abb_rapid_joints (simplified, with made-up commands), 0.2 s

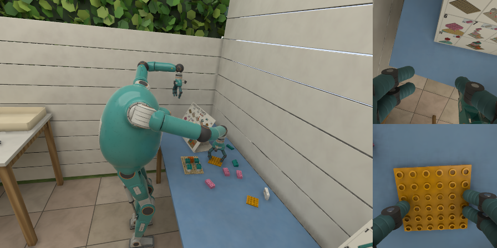R joints 78 22 -78 54 81 -74 -96, 545 -62 25, 0 1 -100, -80 60 1, 66, tips 0 -40 145, 12 43 147, -12 43 146. L joints 80 110 -65 108 -70 92 -53, 341 469 331, -1 0 -100, 30 -95 0, 50, tips 0 34 145, 12 -33 146, -12 -33 146. Torso joints 485. Base. Camera -20 -1117 827, 26 87 -42, 97 -24 9
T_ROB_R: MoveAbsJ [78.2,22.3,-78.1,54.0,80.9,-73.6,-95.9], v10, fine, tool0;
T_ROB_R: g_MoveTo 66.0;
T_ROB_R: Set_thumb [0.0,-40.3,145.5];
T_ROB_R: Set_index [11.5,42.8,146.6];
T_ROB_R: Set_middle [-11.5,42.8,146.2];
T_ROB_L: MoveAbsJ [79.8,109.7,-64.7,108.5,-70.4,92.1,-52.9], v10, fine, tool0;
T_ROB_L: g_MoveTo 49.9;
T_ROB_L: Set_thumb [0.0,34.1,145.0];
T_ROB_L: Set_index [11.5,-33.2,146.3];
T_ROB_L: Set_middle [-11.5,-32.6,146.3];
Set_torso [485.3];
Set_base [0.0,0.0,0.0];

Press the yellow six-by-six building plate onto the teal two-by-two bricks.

T_ROB_R: MoveAbsJ [78.5,22.8,-78.0,54.9,80.8,-74.0,-95.1], v30, fine, tool0;
T_ROB_R: g_MoveTo 51.2;
T_ROB_R: Set_thumb [0.0,-23.1,142.9];
T_ROB_R: Set_index [11.5,29.6,145.4];
T_ROB_R: Set_middle [-11.5,28.8,145.2];
T_ROB_L: g_MoveTo 50.0;
T_ROB_L: Set_thumb [0.0,34.4,145.0];
T_ROB_L: Set_index [11.5,-33.5,146.3];
T_ROB_L: Set_middle [-11.5,-32.9,146.3];
